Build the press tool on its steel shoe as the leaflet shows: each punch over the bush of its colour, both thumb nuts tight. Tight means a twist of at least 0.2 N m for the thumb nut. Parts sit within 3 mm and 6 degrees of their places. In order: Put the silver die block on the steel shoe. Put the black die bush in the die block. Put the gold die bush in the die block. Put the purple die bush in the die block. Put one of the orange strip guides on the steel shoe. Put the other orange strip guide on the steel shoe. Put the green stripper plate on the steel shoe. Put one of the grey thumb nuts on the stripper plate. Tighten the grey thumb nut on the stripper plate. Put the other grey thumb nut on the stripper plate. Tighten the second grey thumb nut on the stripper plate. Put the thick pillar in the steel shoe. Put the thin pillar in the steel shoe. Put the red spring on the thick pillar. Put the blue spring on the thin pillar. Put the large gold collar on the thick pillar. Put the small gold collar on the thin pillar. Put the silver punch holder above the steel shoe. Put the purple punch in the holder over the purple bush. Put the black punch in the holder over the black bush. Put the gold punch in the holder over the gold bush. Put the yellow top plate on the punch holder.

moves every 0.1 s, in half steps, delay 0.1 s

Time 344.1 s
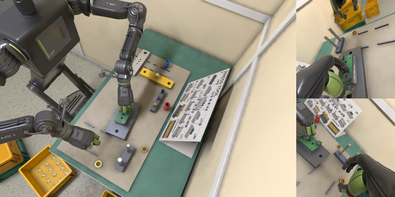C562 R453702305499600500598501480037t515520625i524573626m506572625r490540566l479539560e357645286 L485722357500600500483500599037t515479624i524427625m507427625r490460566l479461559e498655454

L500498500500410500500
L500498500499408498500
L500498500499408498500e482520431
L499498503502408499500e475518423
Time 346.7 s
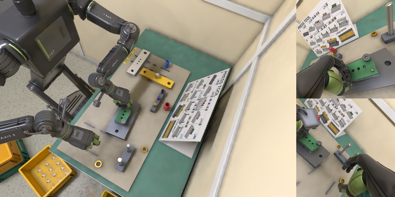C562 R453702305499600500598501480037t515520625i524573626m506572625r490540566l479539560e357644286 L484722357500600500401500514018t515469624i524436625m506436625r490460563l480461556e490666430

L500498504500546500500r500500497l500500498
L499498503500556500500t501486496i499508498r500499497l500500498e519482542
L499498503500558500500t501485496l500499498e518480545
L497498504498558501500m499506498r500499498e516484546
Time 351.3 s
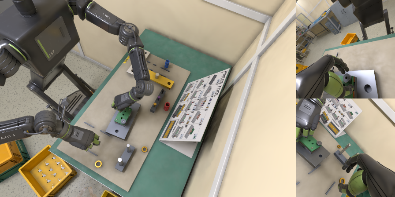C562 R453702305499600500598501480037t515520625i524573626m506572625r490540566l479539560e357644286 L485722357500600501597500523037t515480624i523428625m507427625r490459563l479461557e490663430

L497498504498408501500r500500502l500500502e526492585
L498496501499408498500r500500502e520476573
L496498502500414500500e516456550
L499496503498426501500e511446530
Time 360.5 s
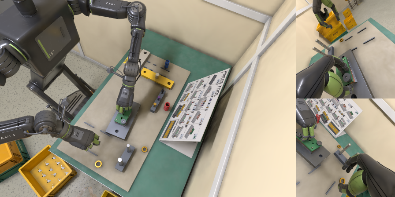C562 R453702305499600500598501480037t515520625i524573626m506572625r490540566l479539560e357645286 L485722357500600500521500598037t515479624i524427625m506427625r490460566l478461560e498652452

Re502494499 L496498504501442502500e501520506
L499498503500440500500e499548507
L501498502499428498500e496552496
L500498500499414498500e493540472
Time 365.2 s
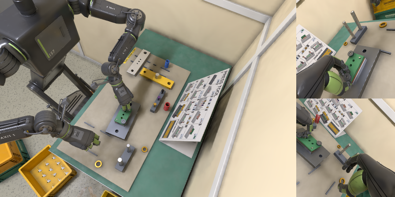C562 R453702305499600500598501480037t515520625i524573626m506572625r490540566l479539560e357644286 L484722357500600499438501578016t515468624i525437625m505437625r490457556l478458551e496660448

L497498504500536500500e504484513
L497498504500546500500t502479492i497513495m501510495e505480520
L497500504500550500500t503476491i497515495m501512495e504480518
L497500504500552500500
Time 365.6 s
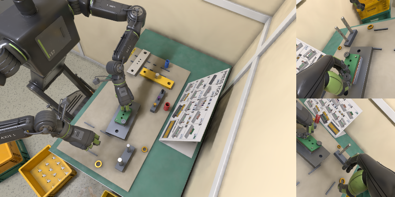C562 R453702305499600500598501480037t515520625i524573626m506572625r490540566l479539560e357644286 L485722357500600500460500592016t515468624i525437625m505437625r490457556l478458551e497657452

L496498504501552502500
L496498504501548502500
L496498504500540500500
L496498504498530501500
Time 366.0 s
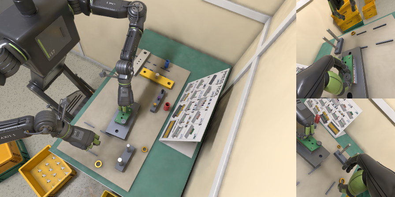C562 R453702305499600500598501480037t515520625i524573626m506572625r490540566l479539560e357644286 L485722357500600500497500600016t515468624i525437625m506437625r490457556l478458551e498652453

L496498504498516501500
hold
hold
L496498504503510501500
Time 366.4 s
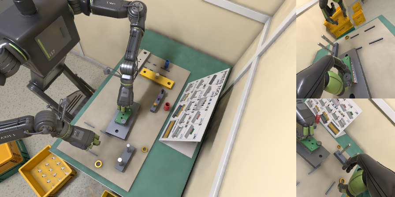C562 R453702305499600500598501480037t515520625i524573626m506572625r490540566l479539560e357644286 L485722357500600499511501599016t514468624i525437625m506437625r490457556l478458551e498653454

L496498504503522501500
L496498504503534501500
L496498504501544502500
L496498504500550500500
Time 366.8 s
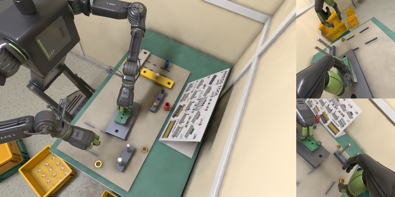C562 R453702305499600500598501480037t515520625i524573626m506572625r490540566l479539560e357644286 L485722357500600500526500596016t514468624i525437625m506437625r490457556l478458551e498655453

L496498504500550500500
L496498504501550502500
L496498504501550502500e491514460
L496498504502550499500t505476490m499513494
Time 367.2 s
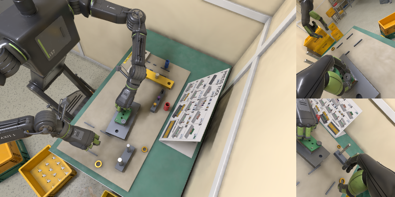C562 R453702305499600500598501480037t515520625i524573626m506572625r490540566l479539560e357644286 L485722357500600499560501580016t514468624i525438625m506437625r490457556l478458551e496661449

L496498504502550499500
L496498504501550502500
L496498506501550502500
L496498506502548499500
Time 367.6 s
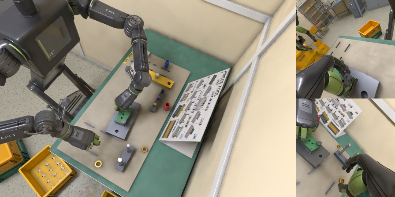C562 R453702305499600500598501480037t515520625i524573626m506572625r490540566l479539560e357644286 L485722356500600499585501553015t516469624i525438625m505438624r490457556l478458551e494663440

L496498504502548499500
L496498506502540499500m500511495
L496498506502528499500
L496498506502516499500
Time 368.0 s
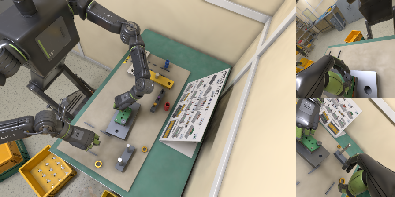C562 R453702305499600500598501480037t515520625i524573626m506572625r490540566l479539560e357644286 L485722356500600499598500522015t516469624i525438625m505439624r490457556l478458551e490664429

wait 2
Lt502480494i497510497m500507497
Lt501493498i499503499m500503499
Lt500501500i500499500m500499500
Lt500503500i501497500m500497500
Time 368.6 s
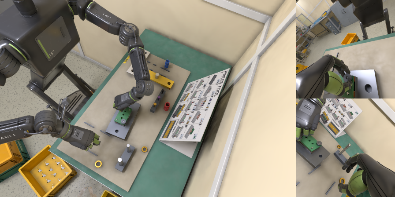C562 R453702305499600500598501480037t515520625i524573626m506572625r490540566l479539560e357644286 L485722356500600499599500515017t516470624i524438625m505439624r490457556l478458551e489664427

Lt500504500i501495500m500495500
Lt500508500i500490500m501489500r500500503l500501504
Li499492500m501491501r500501504l500501503
Lt500504500m501495501r500502507l500502505
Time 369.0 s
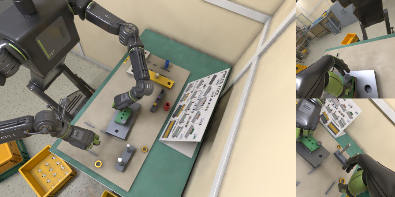C562 R453702305499600500598501480037t515520625i524573626m506572625r490540566l479539560e357644286 L485722357500600500599500515028t515476624i525432625m505432625r490457557l478459552e489664427

L499498503500496500500r500501504l500500503e500494500
L499498503500480500500r500499503l500500503e509494518
L500498504500458500500r500500502e519500542
L500498504500434500500r500501503l501501503e526502565
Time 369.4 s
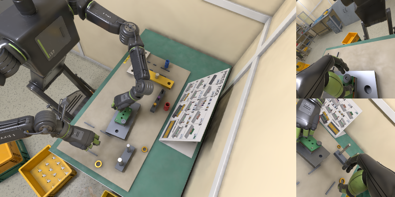C562 R453702305499600500598501480037t515520625i524573626m506572625r490540566l479539560e357644286 L485722357500600500598500521037t515480624i524427625m506427625r490459563l478460557e490663429

L500496504500416500500e527496582
L498496505498408501500e525486582
L497496504497410499500e520472568
L498496501497422499500e514454542
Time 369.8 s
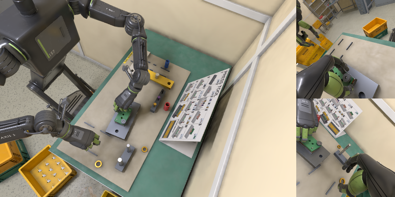C562 R453702305499600500598501480037t515520625i524573626m506572625r490540566l479539560e357644286 L485722357500600501570499572037t515480624i524427625m506427625r490460566l479461559e496662445

L496498502498432501500e508448521
L499496503500438500500
Re504498500 L497500504501440502500e501474506
L497500504501442502500e500516509
